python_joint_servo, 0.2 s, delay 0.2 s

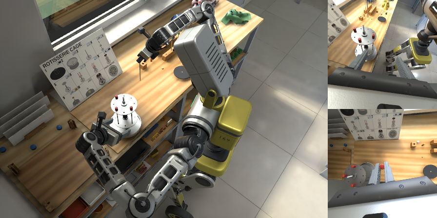R joints 132 36 -100 113 -83 85 -101, 436 -112 363, 50 -3 -87, -5 -100 0, 12. L joints 129 81 -119 108 151 -79 107, 351 237 312, -10 -81 -57, -99 13 0, 80. Torso joints 407. Base. Camera -8 722 1276, 19 -55 -81, -91 -42 7
right.servo_j([2.298, 0.620, -1.745, 1.974, -1.446, 1.486, -1.765])
right.gripper.move(0.012)
left.servo_j([2.247, 1.406, -2.078, 1.878, 2.629, -1.378, 1.862])
left.gripper.move(0.080)
torso.move(0.407)
base.move(0.000, 0.000, 0.000)

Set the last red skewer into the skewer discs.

right.servo_j([2.288, 0.382, -1.647, 1.820, -1.376, 1.435, -1.874])
right.gripper.move(0.000)
